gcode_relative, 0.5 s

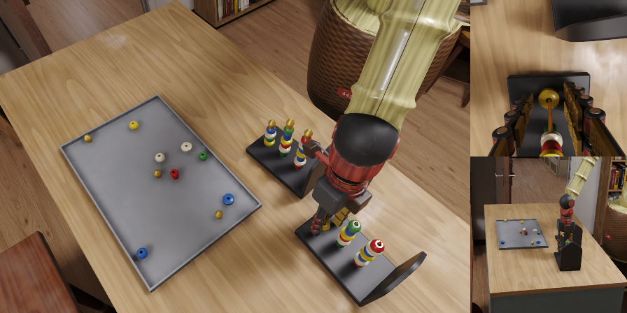R 607 108 43, 1 5 -100, -94 34 1, 40. Base. Camera 920 93 668, -46 -31 -83, -55 84 0

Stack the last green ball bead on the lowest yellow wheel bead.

G91 G1 X0.0 Y0.3 Z22.5 A0.0 B0.0 C0.0 S42.8
